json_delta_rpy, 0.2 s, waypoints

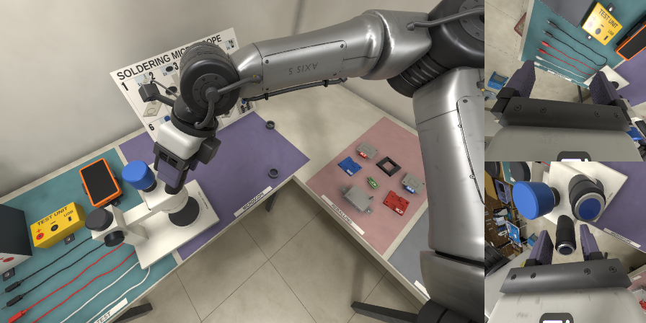R 427 6 272, -8 50 -86, 61 -66 -44, 47. L 460 459 254, 0 0 -100, 56 -83 0, 94. Base. Camera 222 -28 576, 48 -22 -85, -42 -91 0

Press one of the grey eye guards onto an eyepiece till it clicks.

{"right": {"position": {"x": 1.1, "y": -4.9, "z": 7.0}, "rotation": {"roll": 0.1, "pitch": 0.0, "yaw": 0.0}}, "left": {"position": {"x": -0.1, "y": -0.3, "z": 0.2}, "rotation": {"roll": -0.1, "pitch": 0.1, "yaw": -0.1}}, "base": {"forward": -0.1, "left": 0.0, "turn_left": 0.0}}
